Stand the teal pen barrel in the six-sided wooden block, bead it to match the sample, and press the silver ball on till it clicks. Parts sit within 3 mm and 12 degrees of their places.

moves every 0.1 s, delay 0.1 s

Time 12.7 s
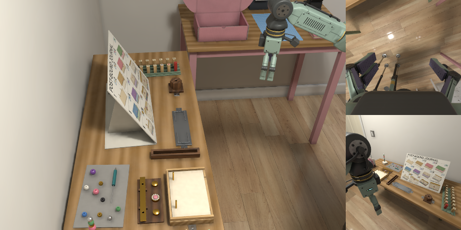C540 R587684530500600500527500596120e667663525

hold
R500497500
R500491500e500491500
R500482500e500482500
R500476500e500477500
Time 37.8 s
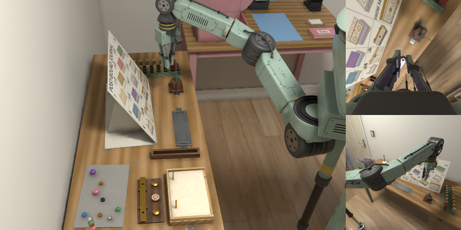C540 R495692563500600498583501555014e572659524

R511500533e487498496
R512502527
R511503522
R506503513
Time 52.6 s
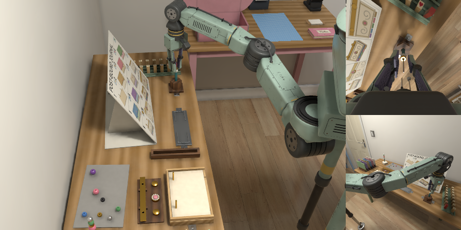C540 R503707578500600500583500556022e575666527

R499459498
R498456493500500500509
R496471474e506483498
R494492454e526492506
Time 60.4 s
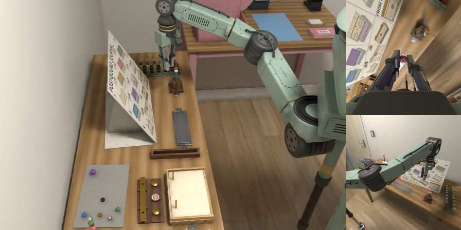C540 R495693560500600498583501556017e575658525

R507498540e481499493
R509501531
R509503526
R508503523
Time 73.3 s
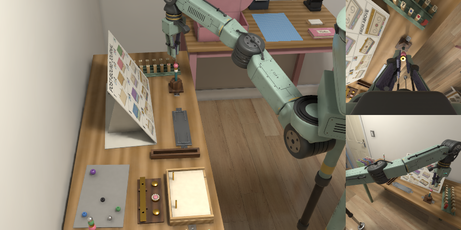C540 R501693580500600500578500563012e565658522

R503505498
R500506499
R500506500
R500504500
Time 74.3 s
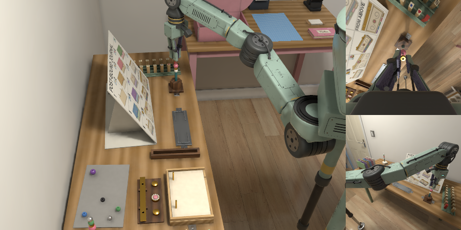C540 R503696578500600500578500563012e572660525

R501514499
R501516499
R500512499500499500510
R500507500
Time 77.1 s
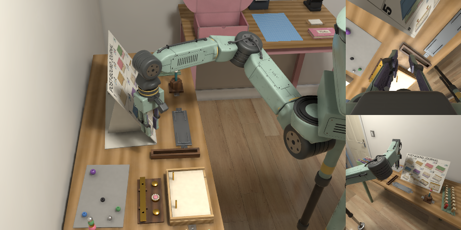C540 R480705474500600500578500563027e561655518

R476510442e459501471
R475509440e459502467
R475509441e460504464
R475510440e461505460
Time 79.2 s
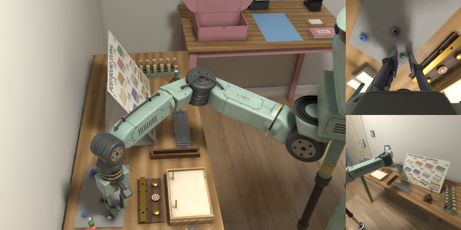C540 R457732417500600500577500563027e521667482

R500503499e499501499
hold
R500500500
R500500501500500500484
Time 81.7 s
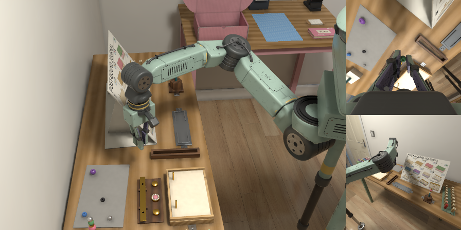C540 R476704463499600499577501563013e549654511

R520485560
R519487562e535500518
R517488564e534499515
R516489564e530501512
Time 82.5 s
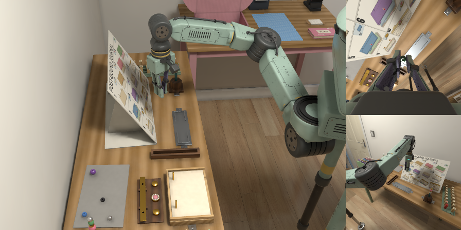C540 R491694521500600499577501563013e578655525

R508497565e504503502
R508497566e499503501
R508497566e494503499
R508498564e488502497
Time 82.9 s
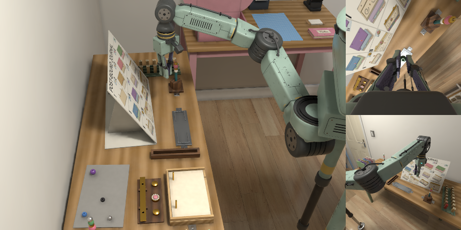C540 R494692546500600499577501563013e579656526

R508499557e484502496
R507499551e481501494
R506501540e483501494
R506502532
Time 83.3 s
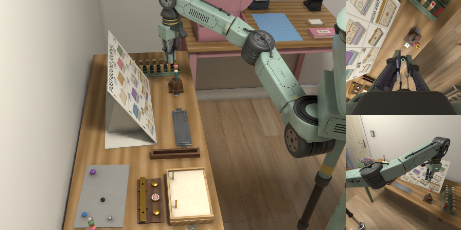C540 R499692569500600499578501563013e573657524

R505503527
R504503524
R502502513
hold
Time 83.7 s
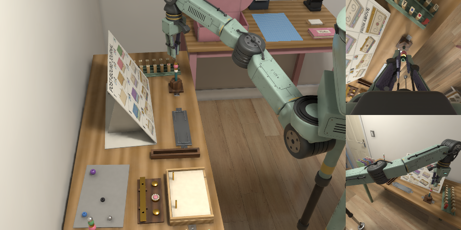C540 R501693581500600499578501563013e563658521

R499500500
hold
R499500500
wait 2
R503501495
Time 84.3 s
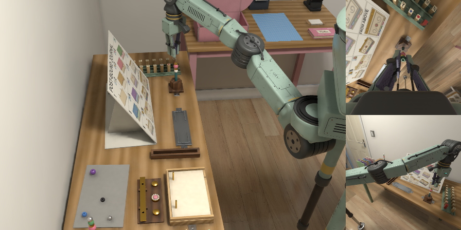C540 R501693581500600500577500563013e564658521

R506502490
R506503493
R502505496
R499506499
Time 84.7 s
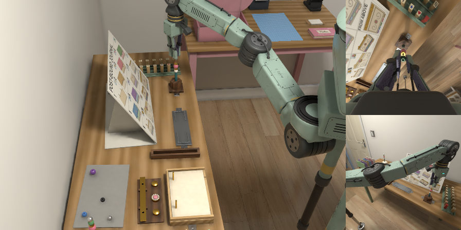C540 R503693578500600500577500563013e571659524

R500506500
hold
hold
R500500500
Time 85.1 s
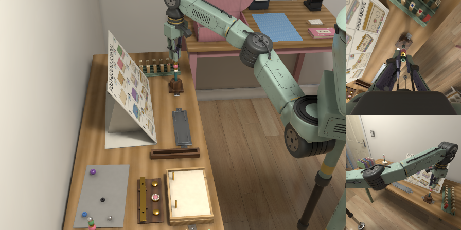C540 R503696578500600500577500563013e572660525

hold
R500501500
R500505500
R500509501
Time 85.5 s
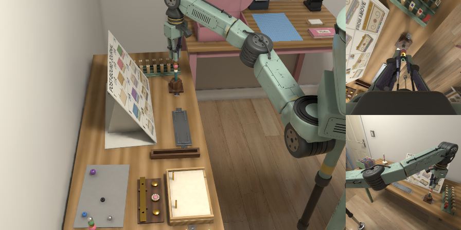C540 R503696578500600500577500563013e572660525

R500510501
R500508500500500500510
R500504500
hold
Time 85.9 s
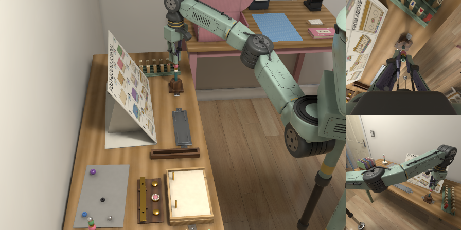C540 R503700578500600500578500563014e573662526

hold
hold
hold
R500488500
R500477496
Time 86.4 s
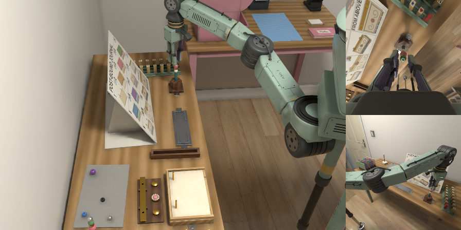C540 R503700578500600500577500563023e572661525

R496476480e504486497
R492484462e516487501
R490496449e522494504
R489505441e520500506
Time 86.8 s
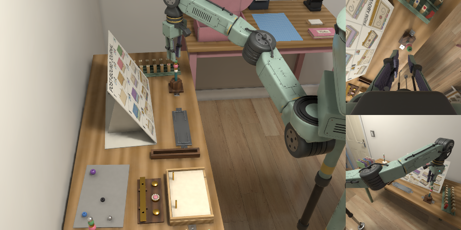C540 R501691570500600500577500563023e575657525

R489509439e515501504
R489509438e509500502
R489509437
R489510438
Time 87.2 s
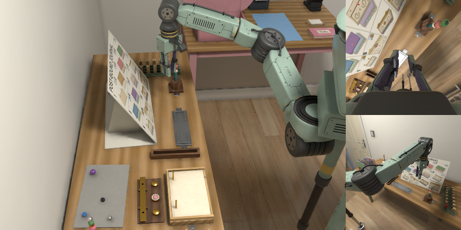C540 R496694544500600501577499563023e582656527

R489510439e493502499
R488509439e487497496
R486509438e483499495
R485509438e478499493
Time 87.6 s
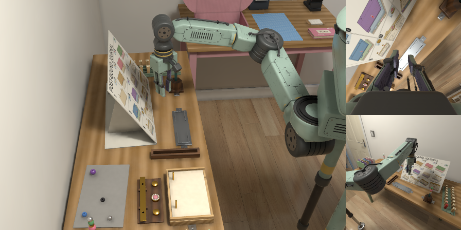C540 R491698514500600501578499563023e577656525

R484509439e475498491
R483509438e470498488
R482510439e467499486
R481510441e465500483
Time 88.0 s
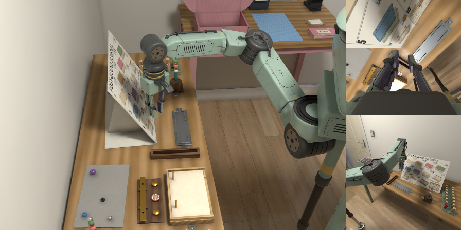C540 R483702488500600500577500563023e564655520

R479508442e463499479
R478508440e461500475
R478509443e461501473
R476509442e460503469
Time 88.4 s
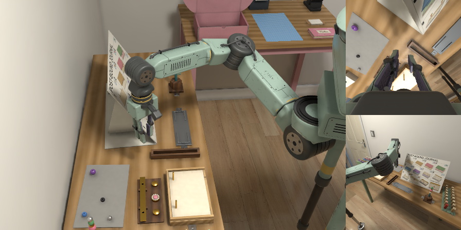C540 R475706466501600500578499563023e552655513

R476509444e462503466
R475509443500500501500e463504462
R475509443e465505459
R475509443e467506456
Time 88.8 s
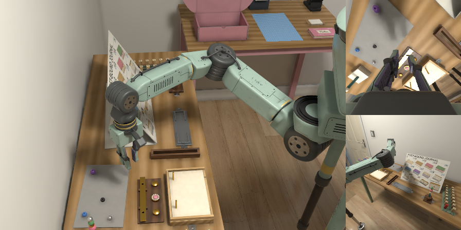C540 R465710441501600500578499563023e534656498

R476510443e469507453
R478513447e473509454
R483518459e480512464
R488524471e487515477
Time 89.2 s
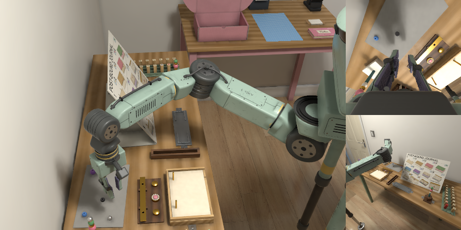C540 R455714417501600500578499563023e521659478

R494527485e493513490
R497524494
R499514499
R500506500
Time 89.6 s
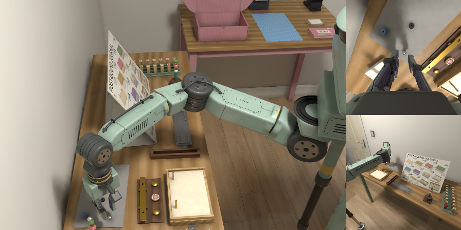C540 R451725408500600500578500563023e517665471

hold
hold
hold
R501506501
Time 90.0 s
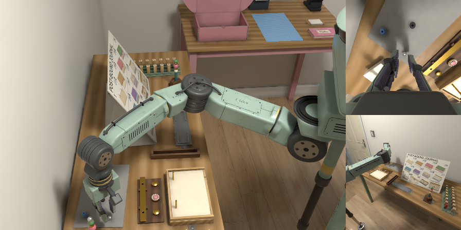C540 R451726408500600500578500563023e517666471

R502513502
R502516502
R501513500
R500509499
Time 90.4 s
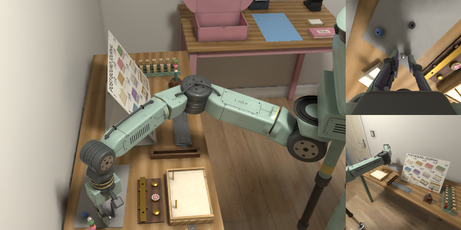C540 R452732409500600500578500563023e516669473

R500506500
R500504500
hold
R500500500
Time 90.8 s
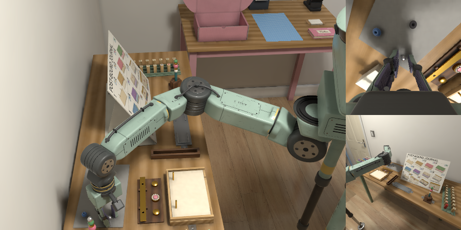C540 R452734409500600500578500563023e516670473

R500499500500500500477
hold
R500500500
hold
hold
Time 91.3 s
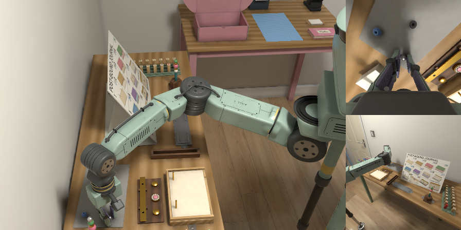C540 R452733409500600500578500563012e516670473

hold
hold
hold
R500487500
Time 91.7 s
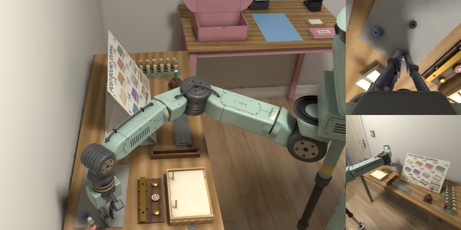C540 R452733409500600500578500563011e516670473

R501473502e503485500
R504462513e508477508
R509460526
R516466543
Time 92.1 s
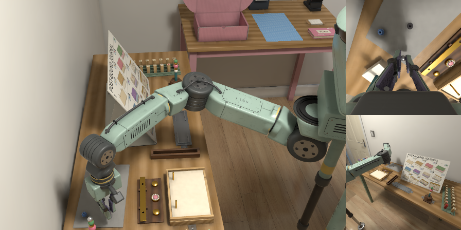C540 R453724411500600500577500563011e518664474

R521476553e527486544
R523482557e531488545
R524482557e533491543
R524483557e535493540
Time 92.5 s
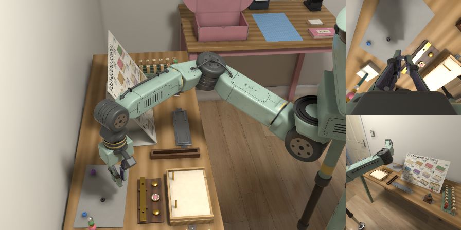C540 R461712432499600500578501563011e529657492

R524483558e537493537
R524483559e539492533
R522484558e538494529
R522485560e538497527
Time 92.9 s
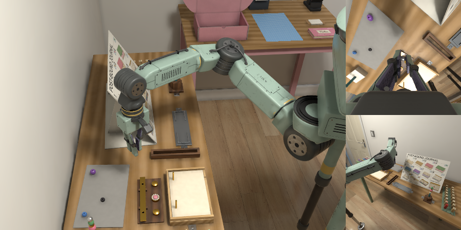C540 R473703460499600500578501563011e550654511

R520486559e536498523
R519487561e536499520
R518489562e533501517
R516491563e530501514
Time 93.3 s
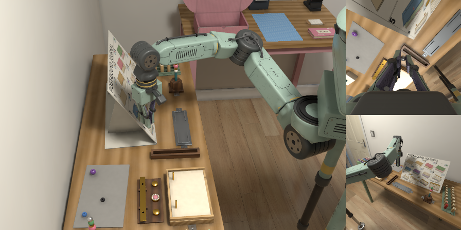C540 R481697485499600500577501563011e566653520

R514492562e526503512
R513493562e521504509
R512495564e519505508
R511496563e513503505
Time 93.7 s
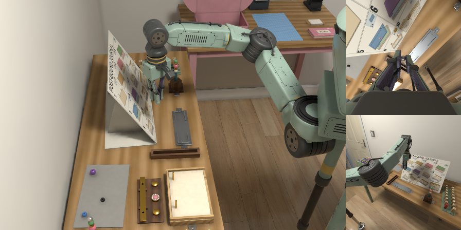C540 R488694512500600499578501563011e576655525

R510497564e509503504
R509498563e504502502
R509498564e499502501
R508497564e492502499
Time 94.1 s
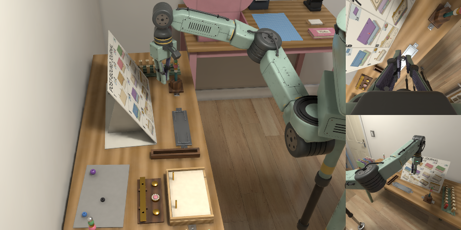C540 R492693537500600499578501563011e578656526

R509497563e487501497
R509498556e485500495
R508499547e483500495
R507501537e484500495
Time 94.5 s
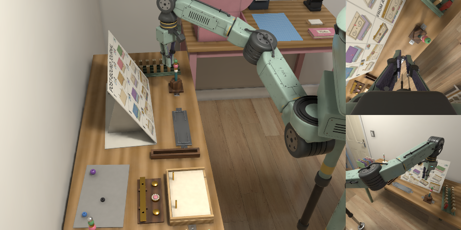C540 R497692565500600499578501563011e572657524

R506502531
R505503527
R505503522
R503502513
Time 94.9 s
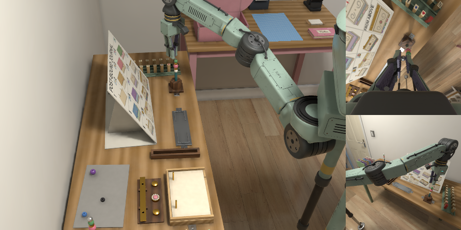C540 R500692578500600499578501563011e565658521

hold
hold
hold
R499500500
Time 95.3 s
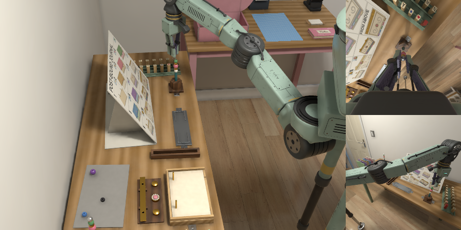C540 R501693581500600500578500563011e564658521

hold
hold
hold
R504501495
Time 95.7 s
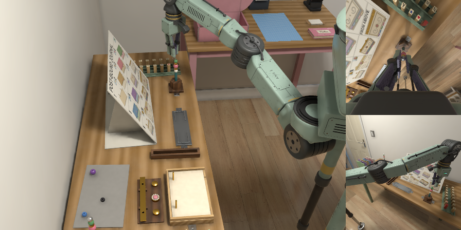C540 R501693581500600500578500563011e563658521

R507502491
R507503494
R503505497
R500506499
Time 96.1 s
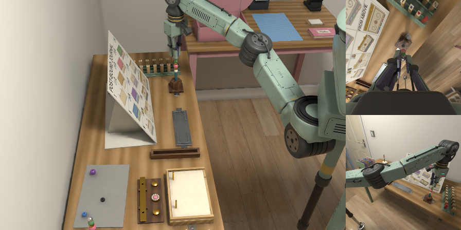C540 R503694578500600500578500563011e571659524

R500505500
R500503500
R500502500
hold
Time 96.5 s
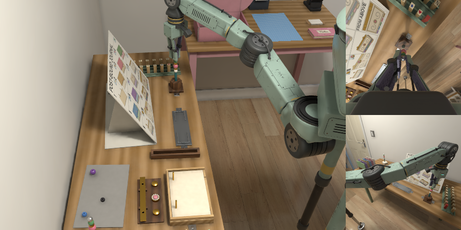C540 R503696578500600500578500563011e572660525

hold
R501502500
R501504500
R500505500
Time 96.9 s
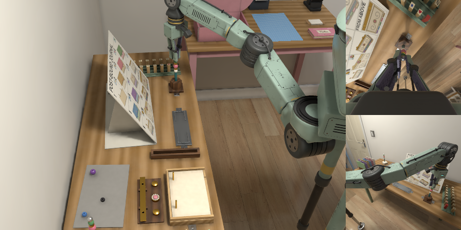C540 R503696578500600500578500563011e572660525

R500505500
R500505500
hold
hold
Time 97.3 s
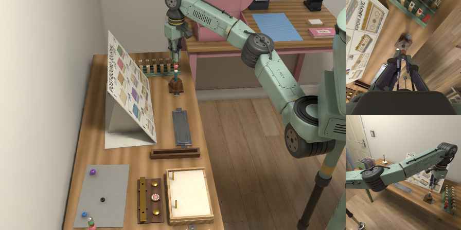C540 R503696578500600500578500563011e573660525

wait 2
R499503500
R499500500
R500497500
R500495500
R500495500
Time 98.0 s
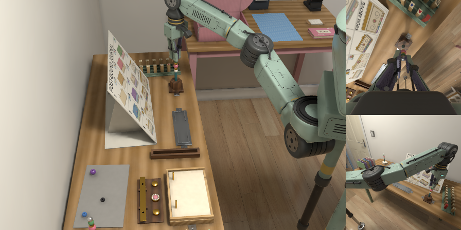C540 R503696578500600500578500563011e572660525

hold
hold
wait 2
R500503500
R500505500500500500519
